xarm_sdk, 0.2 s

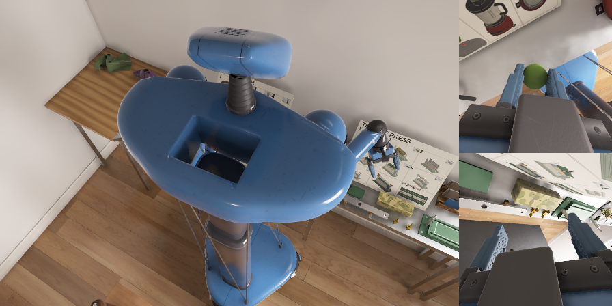R 432 -485 180, -21 -47 -86, 61 -75 26, 94. L 378 151 174, 22 -17 -96, -65 -76 -1, 36. Base. Camera -506 -278 1549, 45 28 -85, 44 -89 -6
right.set_servo_cartesian([431.6, -484.7, 180.1, 163.3, 26.4, 31.6])
right.set_gripper_position(850)
left.set_servo_cartesian([377.6, 150.6, 173.9, -179.2, -16.2, -40.5])
left.set_gripper_position(322)
base.move(0.0, 0.0, 0.0)

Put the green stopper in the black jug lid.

right.set_servo_cartesian([431.6, -484.8, 180.0, 163.4, 26.4, 31.6])
left.set_servo_cartesian([379.0, 98.0, 189.6, -179.9, -17.0, -44.3])
left.set_gripper_position(0)
base.move(0.1, -0.1, 0.0)
